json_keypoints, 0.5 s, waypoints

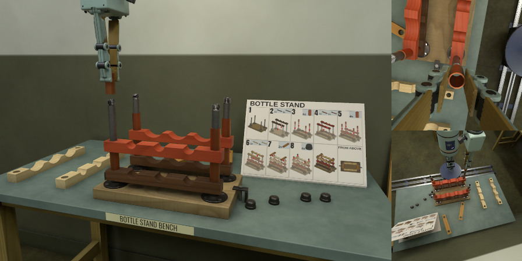R 674 45 378, -1 0 -100, -100 0 1, 27. Base. Camera -90 -447 412, 93 28 -23, 29 -96 0
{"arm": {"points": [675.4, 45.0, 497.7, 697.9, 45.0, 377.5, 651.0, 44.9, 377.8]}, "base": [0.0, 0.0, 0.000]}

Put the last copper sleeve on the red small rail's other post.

{"arm": {"points": [676.5, 45.7, 426.5, 694.4, 45.6, 306.3, 656.8, 45.5, 306.6]}, "base": [0.0, 0.2, 0.000]}
